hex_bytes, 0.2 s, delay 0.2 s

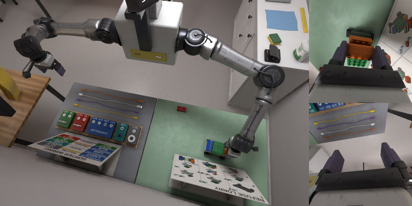R -574 675 522, 0 100 0, -97 0 23, 94. L 361 1002 164, 0 100 0, -32 0 -95, 62. Camera 1110, -6 90 43, 100 7 0

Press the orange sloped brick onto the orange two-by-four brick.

8008008008008008000007F87FA83B800800800714
